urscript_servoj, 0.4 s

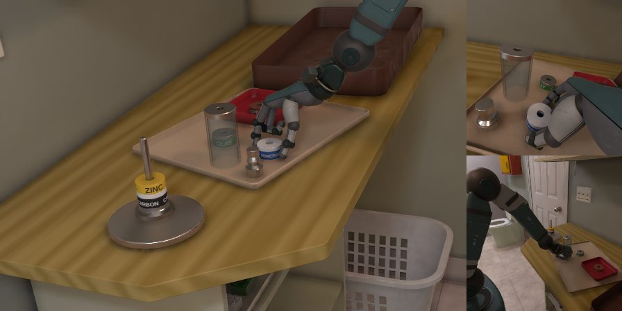R joints 7 17 132 -14 42, 568 -32 20, 31 37 -88, 77 -64 0, 39, tips 15 10 124, 15 84 125, 7 43 74. Torso joints 530. Base. Camera 374 1159 565, 20 -89 -42, -98 -17 -10
servoj([0.1291, 0.2917, 2.2953, -0.2387, 0.7342])
rq_move(152)
set_thumb([0.015, 0.010, 0.124])
set_index([0.015, 0.084, 0.125])
set_middle([0.007, 0.043, 0.074])
set_torso([0.530])
set_base([0.000, 0.000, 0.0000])

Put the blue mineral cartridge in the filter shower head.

rq_move(179)
set_thumb([0.015, 0.017, 0.124])
set_index([0.015, 0.075, 0.125])
set_middle([0.007, 0.043, 0.073])
set_base([0.000, 0.000, -0.0001])
